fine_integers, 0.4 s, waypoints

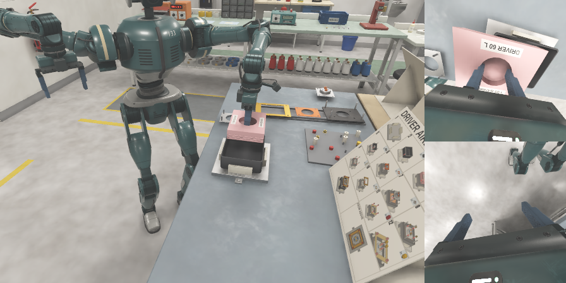R 250 -379 235, 0 0 -100, -18 98 0, 110. L 558 171 126, 0 -2 -100, 77 -64 1, 46. Base. Camera 1248 -336 604, -74 39 -56, 46 89 1
24969,-37887,23515,2860,-31245,5,11000,55773,17118,12579,28263,13348,-74,4614,0,0,0

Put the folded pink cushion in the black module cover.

24979,-37919,23491,2861,-31244,-2,11000,59739,13591,11792,28273,13333,-72,4953,0,2,0
